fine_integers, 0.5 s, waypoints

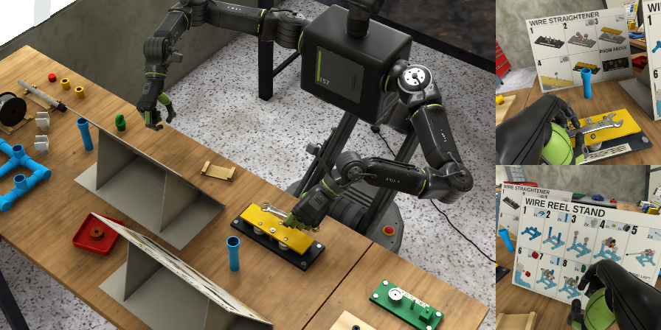R 555 -282 146, 2 52 -86, 100 -1 1, 8, tips 18 31 107, 18 63 108, 7 44 74, -10 40 66, -22 39 59. L 566 163 83, 10 -49 -87, -99 -13 -4, 2, tips 18 -33 106, 18 -57 108, 6 -44 67, -10 -42 60, -21 -40 54. Base. Camera 1493 802 1497, -52 -44 -73, -63 78 -2
55478,-28193,14642,-19208,-19186,-5514,752,1803,3079,10663,1775,6264,10776,669,4398,7383,-985,4019,6564,-2153,3937,5939,56588,16321,8346,20682,-18419,5894,231,1825,-3333,10637,1845,-5732,10845,640,-4396,6738,-1003,-4156,6002,-2130,-4042,5432,0,0,0

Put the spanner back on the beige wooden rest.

55466,-28240,14611,-19202,-19180,-5519,742,1750,3150,10609,1826,6205,10786,667,4399,7390,-985,4018,6568,-2121,3869,5860,54094,4550,8310,21430,-17664,6147,0,1800,-3717,10450,1934,-5273,10633,640,-4456,6500,-1003,-4213,5779,-2134,-4091,5278,9,4,0
